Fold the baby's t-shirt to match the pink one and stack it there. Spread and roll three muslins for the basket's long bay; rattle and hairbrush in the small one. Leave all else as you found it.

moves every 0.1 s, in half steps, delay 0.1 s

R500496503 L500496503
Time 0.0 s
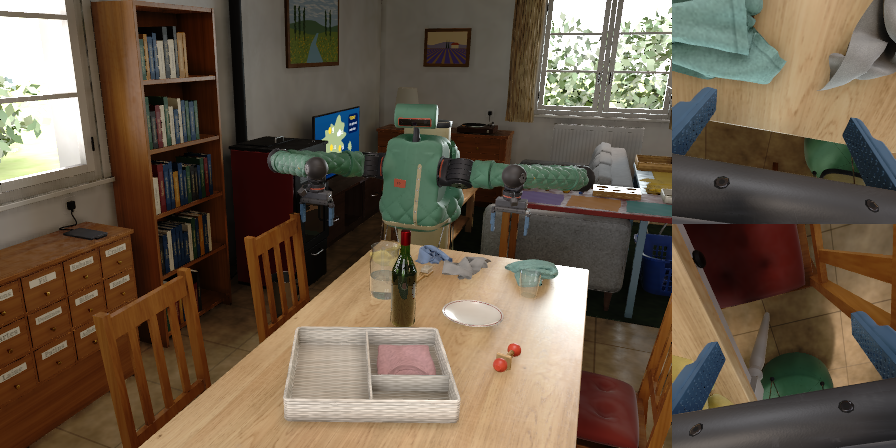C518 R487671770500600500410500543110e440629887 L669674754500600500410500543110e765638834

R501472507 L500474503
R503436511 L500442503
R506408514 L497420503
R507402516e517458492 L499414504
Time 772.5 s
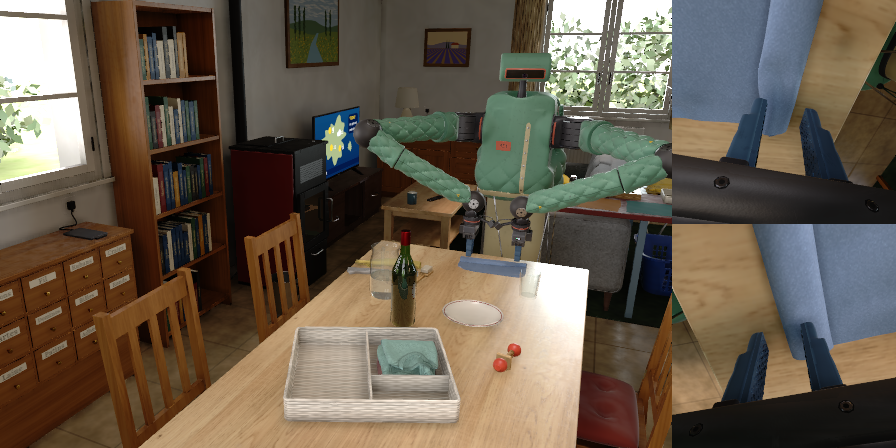C518 R639706778499600497462497407030e538587816 L681701756507598518537480591030e785594708

L507498518472500511500
L504498513483500506500
hold
hold
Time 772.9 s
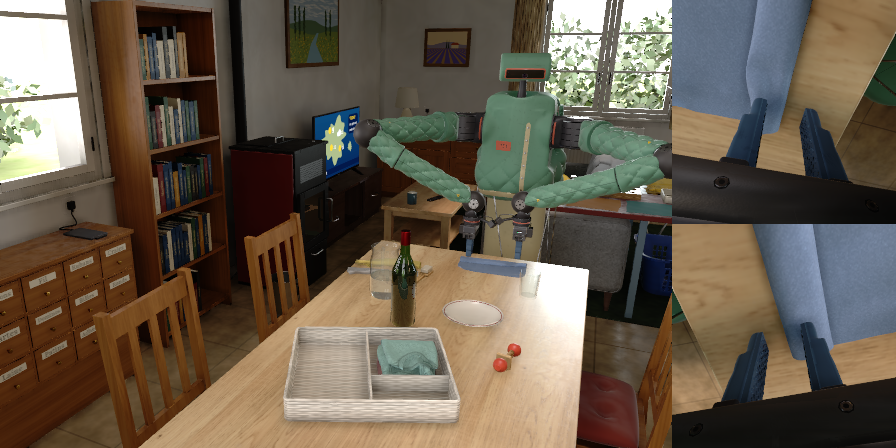C518 R639706778499600497462497407030e538587816 L683702760499600497537503593030e784595708

hold
hold
hold
R501496504
hold
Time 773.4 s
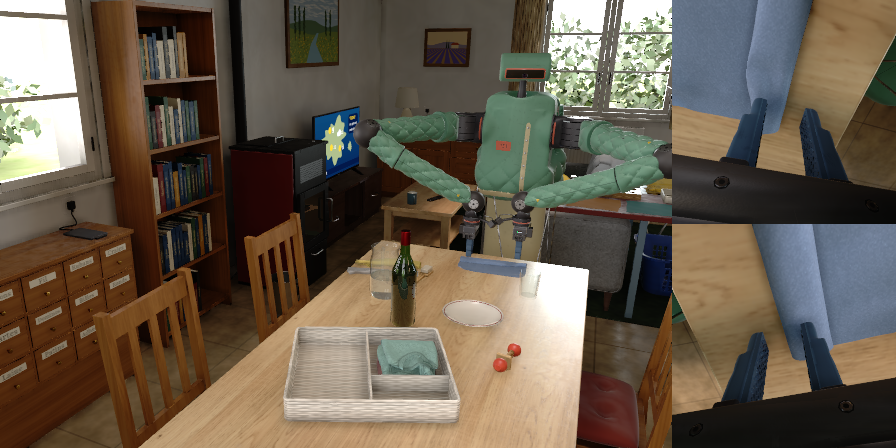C518 R639706778499600497462497407030e538587816 L683702760499600497537503593030e784595708

hold
hold
R499504499 L500512500
R499510496 L499526499e492512497
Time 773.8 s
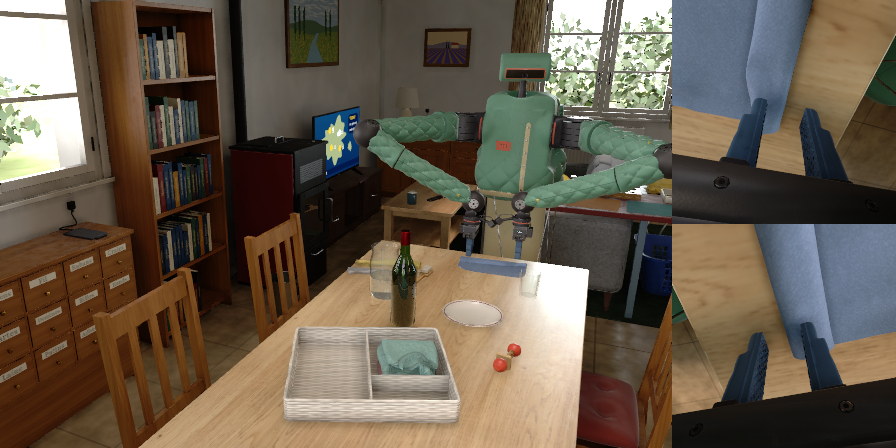C518 R639706778499600497462497407030e538587816 L683702760499600497537503593030e784595708

R499514496e507506490 L499532499
R499514496e504510493 L499530499
R500512497e497522500 L500522500
R501510501500500500497e494528506 L500512500501500501496
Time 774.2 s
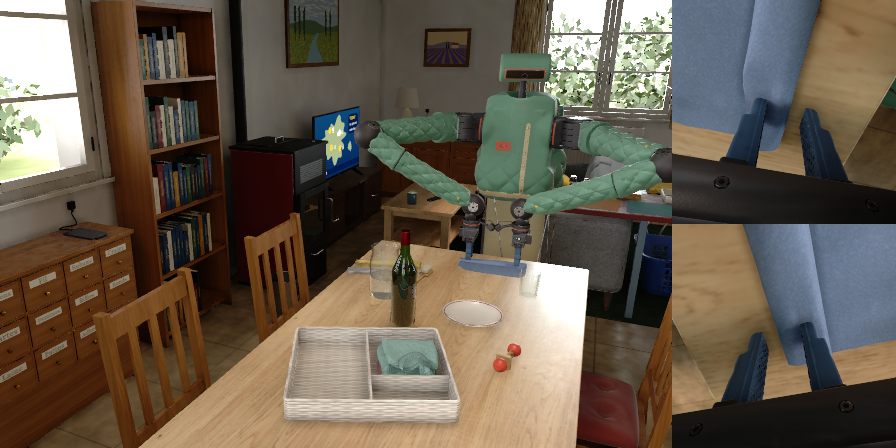C518 R639709776499600497462497407030e539589815 L682709760499600497537503593030e782598708

R500506503e497520503 L501506501
R499500499500500500492e497508503 L501502499500500500493
R499502496 L500502497
R499500496500500500496 L499500496500500500495
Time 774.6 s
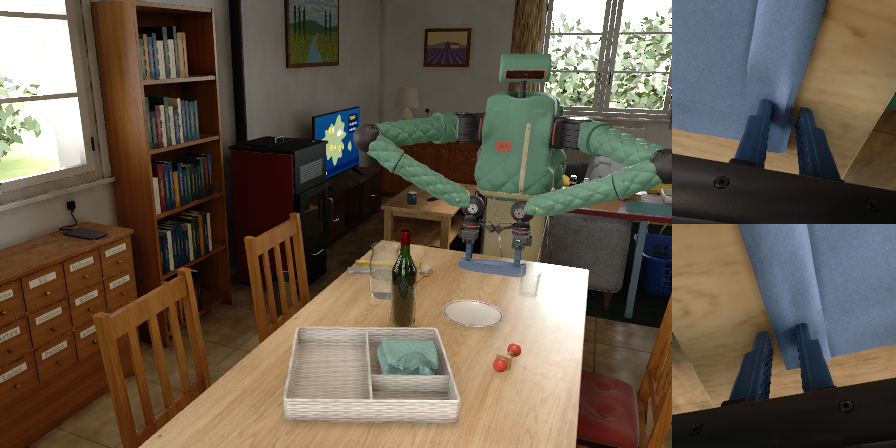C518 R639710776499600497462497407022e538592816 L682710759499600497537503593022e783599708

R497500497
R499500499500500500496 L500502497500500500496
R497500497 L499502496
R499502496500500500496 L499502496500500500495
